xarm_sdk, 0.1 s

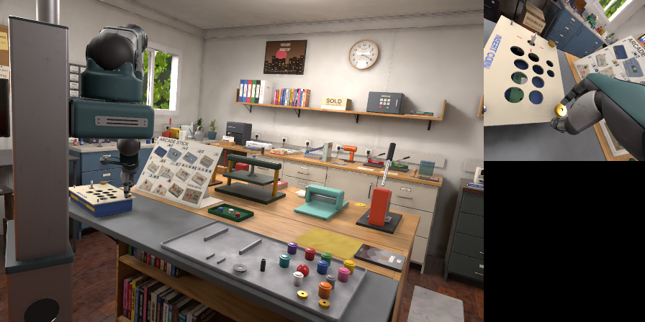R 220 407 80, 0 0 -100, 40 92 0, 18, tips 15 25 124, 15 72 126, 6 43 74. Base. Camera -138 -836 452, 58 80 -16, 82 -57 9
arm.set_servo_cartesian([220.1, 407.2, 80.3, 179.9, 0.0, 156.4])
arm.set_gripper_position(159)
arm.move_thumb(15.4, 24.6, 124.3)
arm.move_index(15.4, 71.7, 126.0)
arm.move_middle(6.3, 43.5, 74.2)
base.move(0.0, 0.0, 0.0)

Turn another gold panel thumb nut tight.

arm.set_servo_cartesian([235.0, 401.6, 79.4, 180.0, 0.0, 154.4])
arm.set_gripper_position(148)
arm.move_thumb(15.4, 25.2, 124.5)
arm.move_index(14.8, 69.0, 125.7)
arm.move_middle(6.2, 43.7, 74.3)
